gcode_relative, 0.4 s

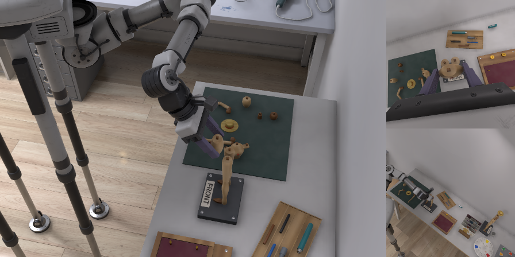R 541 -392 251, 53 -24 -81, -42 -91 0, 56. Base. Camera 342 -1086 1098, 14 66 -74, 98 -21 -1

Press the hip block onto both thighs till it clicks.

G91 G1 X20.7 Y-8.5 Z-4.0 A0.0 B0.0 C0.0 S46.5
